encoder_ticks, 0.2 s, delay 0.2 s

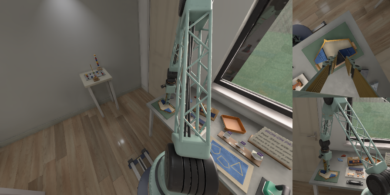R joints 44 45 119 -1 17 87, 510 -460 55, 0 0 -100, 77 -64 0, 38. Torso joints 173. Base. Camera 47 161 808, 59 -43 -68, -59 -80 0
2544,2556,3400,2039,2236,3039,38,173,0,0,2048

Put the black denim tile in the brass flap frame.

2545,2560,3400,2041,2232,3038,37,173,0,0,2048
